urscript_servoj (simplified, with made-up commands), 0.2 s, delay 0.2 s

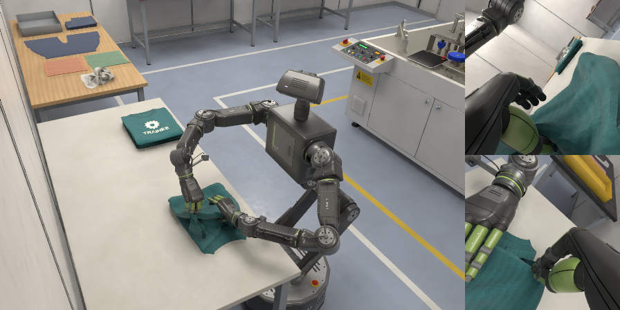R joints 92 9 -91 60 -63 66 132, 537 61 145, 1 -4 -100, -7 100 -4, 0, tips 16 45 124, 22 50 126, 7 52 127, -13 47 121, -28 49 109. L joints 45 51 -67 107 138 -27 -99, 430 36 65, 32 -63 -71, 10 77 -63, 57, tips 15 -11 124, 21 -83 126, 4 -84 125, -12 -84 122, -28 -103 103. Torso joints 369. Base. Camera 984 1186 1274, -39 -72 -58, -89 46 2
right: servoj([1.6128, 0.1646, -1.5818, 1.0551, -1.0935, 1.1508, 2.2956])
right: rq_move(255)
right: set_thumb([0.016, 0.045, 0.124])
right: set_index([0.022, 0.050, 0.126])
right: set_middle([0.007, 0.052, 0.127])
right: set_ring([-0.013, 0.047, 0.121])
right: set_little([-0.028, 0.049, 0.109])
left: servoj([0.7812, 0.8960, -1.1705, 1.8651, 2.4031, -0.4792, -1.7361])
left: rq_move(104)
left: set_thumb([0.015, -0.011, 0.124])
left: set_index([0.021, -0.083, 0.126])
left: set_middle([0.004, -0.084, 0.125])
left: set_ring([-0.012, -0.084, 0.122])
left: set_little([-0.028, -0.103, 0.103])
set_torso([0.369])
set_base([0.000, 0.000, 0.0000])

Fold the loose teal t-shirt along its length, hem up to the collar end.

right: set_thumb([0.021, 0.083, 0.101])
right: set_index([0.018, 0.024, 0.112])
right: set_middle([0.005, 0.037, 0.118])
right: set_ring([-0.013, 0.048, 0.122])
right: set_little([-0.028, 0.048, 0.109])
left: servoj([0.7694, 0.8949, -1.1623, 1.8555, 2.4125, -0.4908, -1.7406])
left: rq_move(136)
left: set_thumb([0.015, -0.017, 0.124])
left: set_index([0.021, -0.075, 0.126])
left: set_middle([0.004, -0.075, 0.126])
left: set_ring([-0.012, -0.076, 0.122])
